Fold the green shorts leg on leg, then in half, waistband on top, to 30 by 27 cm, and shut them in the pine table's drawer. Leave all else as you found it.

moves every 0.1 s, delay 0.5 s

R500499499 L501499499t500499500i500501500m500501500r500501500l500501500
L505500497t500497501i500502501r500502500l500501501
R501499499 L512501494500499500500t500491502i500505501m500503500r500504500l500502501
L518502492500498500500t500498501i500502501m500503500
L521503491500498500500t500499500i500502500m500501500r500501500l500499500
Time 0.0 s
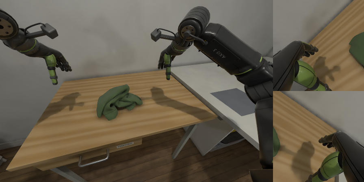C537 R536552359500600500490500599096t515488623i521606624m504606625r487607622l472604602e599539304 L422547344501600500510500401096t515512623i521394624m504394625r487393622l472396602e382540271 E494538

L523505490500498500500t500499500i500502500r500503500l500503502
L524507489500498500500t500490502i500506501m500502500r500506500l500505503
L525509488500498500500t500495500i500505500m500505500r500505500l500504502
L527511488500497500500i500504500m500506500r500505500l500504502
L527512489500497500500t500500499i500503499m500505500r500505500
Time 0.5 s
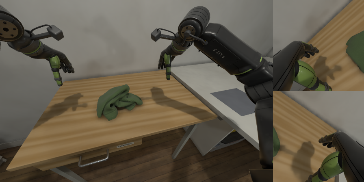C537 R536552359501600499490501599096t515488623i521606624m504606625r487607622l472604602e599539304 L429548341501600500513500401095t515507624i521398625m504397625r488397622l472397603e383540273 E494538

L527513489500497500500t500498500i500504500m500506500r500505500
L526515490500497500500t500496500i500505500m500505500r500505500l501503501e508494508
L525517490500497500500t500495500i500505500m500506500r500505500l501505502e508490506
L523517491500497500500i500504500m500505500r500505500l500508502e509494508
L522519492500497500500t500496500i500505500m500506500r500505500l500507502
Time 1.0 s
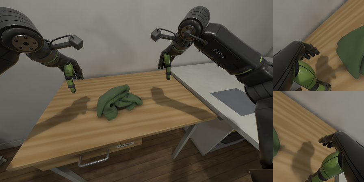C537 R536552359501600499490501599096t515488623i521606624m504606625r487607622l472604602e599539304 L442554336501600500517500402082t515501625i521405625m504402625r488405622l472403606e386541277 E494538

L520520494499497500500t500497500i500505500m500505500r500505500l500507501e510500511
L518520495499498500500t500495500i500505500m500505500r500505500l500505500e510494508
L516519495500498500500i500505500m500505500r500505500e508496507
L514520495501497500500i500505500m500505500r500504500l500502500
L513522496t500497500m500505500
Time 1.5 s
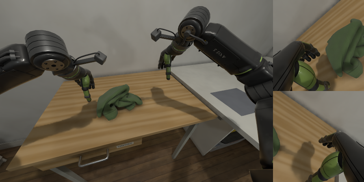C537 R536552359500600500490501599096t515488623i521606624m504606625r487607622l472604602e599539304 L455563331500600501523501403069t515496625i521412625m504411625r488412622l472412609e391538282 E494538

L510523498500498500500t500496500m500504500r500502500l500501500
L509522498l500501500
L507521498500499500500t500499500i500501500m500501500r500502500l500501500
L506519498500499500500t500492499i500506499m500503499l500501500
L505517498500498500500t500499500i500501500m499500500r500502500l500502500
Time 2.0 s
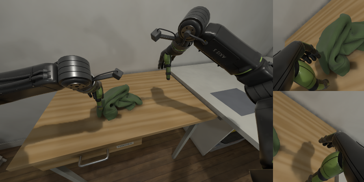C537 R536552359500600500490501599096t515488623i521606624m504606625r487607622l472604602e599539304 L463574329500600500528500404057t515491625i521420625m504418625r488419622l473417609e395538286 E494538

L503511499t500492499i500504500m500503500r500506500l500506500
L501504499t499501500i500498500m500499500r499500500l499500500
L500500499r500498500l500498500
Lm500499500
hold
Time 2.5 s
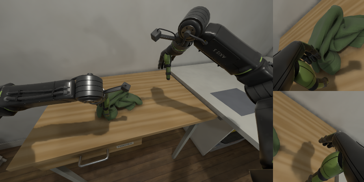C537 R536552359500600499490501599096t515488623i521606624m504606625r487607622l472604602e599539304 L467587328500600500531500405045t516484624i521424625m504422625r488421622l473419609e399544291 E494538

hold
hold
L500498498
hold
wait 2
L499502500
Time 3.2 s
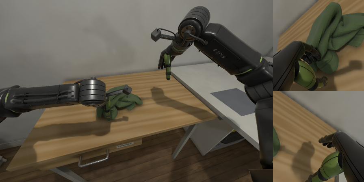C537 R536552359500600500490501599096t515488623i521606624m504606625r487607622l472604602e599539304 L468588329500600500531500405047t515485624i521422625m504422625r488421622l472419609e399545291 E494538

L499505500
L499507500
L499508499
L499510499
L499511500i500500501e500503500
L499511500
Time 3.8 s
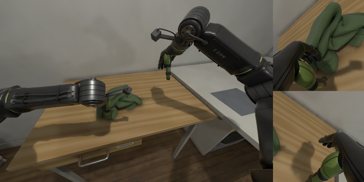C537 R536552359500600500490501599096t515488623i521606624m504606625r487607622l472604602e599539304 L467589328500600500531500405048t515485624i521422625m504422625r488421622l472419609e399545291 E494538

L500511500
L500512500
L499511501i501500500
L499510500
L499510499
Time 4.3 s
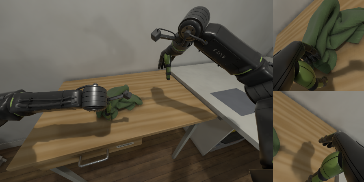C537 R536552359500600500490501599096t515488623i521606624m504606625r487607622l472604602e599539304 L467595329500600500531500405048t515485624i521422626m504422625r488421622l472419609e399548291 E494538

L500510499
L500510500
Li500498500m500498501
L500507499498501499500
Li500496500
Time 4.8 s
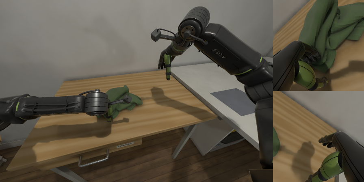C537 R536552359500600500490500599096t515488623i521606624m504606625r487607622l472604602e599539304 L467600330500600501531501405047t515485624i521423626m504423625r488421622l472419609e399551291 E494538

Lm500498501
hold
Li501496501m500498501
L500507498498500500500t500499500i500498501m500499500r500506500l500506500
L500506498501500501500t501494500i500502501m500501500
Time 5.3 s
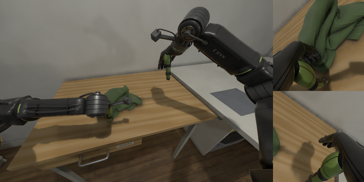C537 R536552359500600500490500599096t515488623i521606624m504606625r487607622l472604602e599539304 L467601330500600502531502405047t515485624i521423625m504422625r488421621l472419609e399552292 E494538

L500505497504500502500t500496500i500503501m500503500r500503500l500503500
L500505496505500502500t501490499i500504500m500503500r500503500l500503500
L500504496505500502500t500497500i500504500m500504500l500501500
L501503496503501501500t500494500m500502500r500504500l500504500
Lt501486497i500509499m500505499r500504500l500504500
Lt500497500i501503500m500501500
Lt499503500i501501500r500501500l500501500
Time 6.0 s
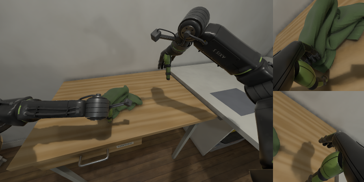C537 R536552359500600500490501599096t515488623i521606624m504606625r487607622l472604602e599539304 L467601330498600508531508405041t515481624i521425625m504424625r488426622l472424609e399552292 E494538

Lt499504501i500501500r500503500l500502500
Lt500495499i500505499m500502500
Lt501485497i500509499m500504500
Lt500502501i500504501r500499500l500499500
Lt500506502i500498501m500504501r500499500l501500500
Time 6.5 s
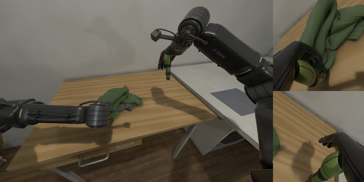C537 R536552359500600499490501599096t515488623i521606624m504606625r487607622l472604602e599539304 L467601329497599513530513406027t516470623i521429625m504428625r488430622l472429609e400553292 E494538

Lt500502501i500502500m500501500r500502500l500502500
Lt501486496i500508498m500503499r500503500l500503500
Lt500499500i501503500m500502500r500501500l500501500
Lm500505500r500501500l500501500
Li501500500r500501500
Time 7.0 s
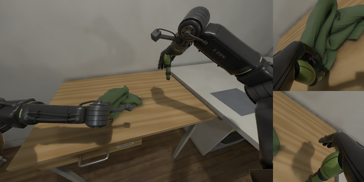C537 R536552359500600500490501599096t515488623i521606624m504606625r487607622l472604602e599539304 L467601329497599513530513406023t515468623i521430626m504430625r488432622l472430609e400553292 E494538

L500503498t500498499i500504499m500501499r500503500l500503500
Lt501486496i500509498m500503499
Lt502479493i499513497m500504498
hold
Lt502483493i499513496m500506498r500501500l500501500
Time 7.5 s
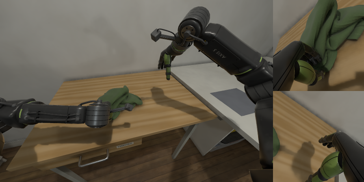C537 R536552359500600500490501599096t515488623i521606624m504606625r487607622l472604602e599539304 L467601329497599513530513406022t515469624i521431626m504432625r488434621l472432609e400553292 E494538

Li500512496r500502500l500502500
Lt501489495i500512496m500505499
Lt501490495i500512496m500504499r500502500l500502500
Lm500505499r500502500l500502500
Lt501491496i500512496r500502500l500502500
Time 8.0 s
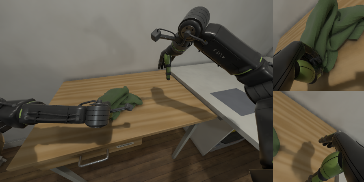C537 R536552359500600499490501599096t515488623i521606624m504606625r487607622l472604602e599539304 L467601329497599513530513406001t517453619i520437624m504436624r488437621l472435609e400553292 E494538

Li500513496m500505499r500502500l500502500
L500504498t502490495
Lt502489495m501506499r500502500l500502500
Li499513495m501506498l500502500
Lt502488494i499514495r500502500
Ll500502500
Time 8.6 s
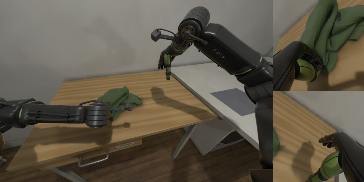C537 R536552359500600500490501599096t515488623i521606624m504606625r487607622l472604602e599539304 L467601330497599513531513406000t516448618i521441624m504440624r488442621l472440609e400553292 E494538

L500504498l500501500
Lm500506498r500501500
Lt502487493
L500501498t501491495i499513495
L500497497t500502501i499507498m500503499r500498500l500498500
L500494498t499519505i499497500m500496501r500492500l500493500
L500491498t499520506i500496501m500497501r500494500l500496500e502491500
L500490498t500524505i500490501m500490502r500491500l500492500
L501491497t500510502m500496501r500497500l500496500
L501493497t500509500i500491500m500492500r500492500l500491500
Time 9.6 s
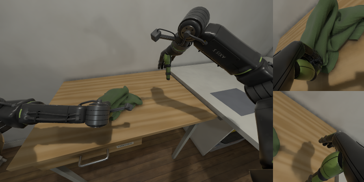C537 R536552359500600499490501599096t515488623i521606624m504606625r487607622l472604602e599539304 L467601330497599512530513406000t516448619i521442624m504441624r488444621l472442609e399552292 E494538

L501493497t500502500i500498500m500499500r500498500l500497500
L501493497499500500500t500507500i500495500m500494500r500493500l500492500
L501493496t500502500i500500501m500499500r500498500l500499500
L500493496t500507500i500494500m500493500r500493500l500493500
L500493496t500501500i500499500m500498500r500498500l500499500
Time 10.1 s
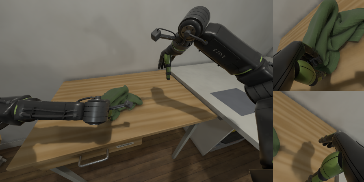C537 R536552359500600500490501599096t515488623i521606624m504606625r487607622l472604602e599539304 L467597329497599512530512405023t515472625i521433625m504434626r488435621l472433609e400549292 E494538

L500493497t500507500i500493500m500493500r500493500l500492500
L501494497499500499500i500495500m500495500
L501496498t500505500
L500497499
hold
